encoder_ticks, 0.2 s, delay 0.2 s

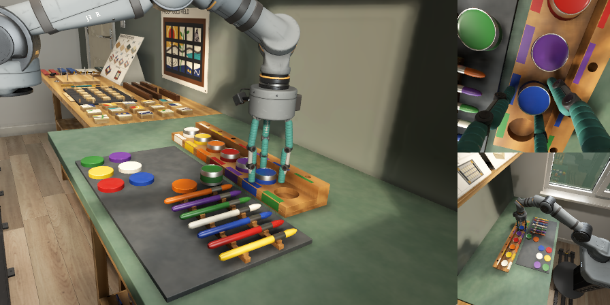R joints 17 -2 61 58 -19 71 -4, 685 -171 841, 1 1 -100, 52 85 1, 62. Torso joints 736. Base. Camera 183 -732 1158, 54 77 -34, 83 -56 5
2245,2021,2747,2705,1828,2859,2007,62,736,0,0,2048

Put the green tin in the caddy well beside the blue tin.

2244,2017,2680,2771,1828,2859,2012,62,736,0,0,2048
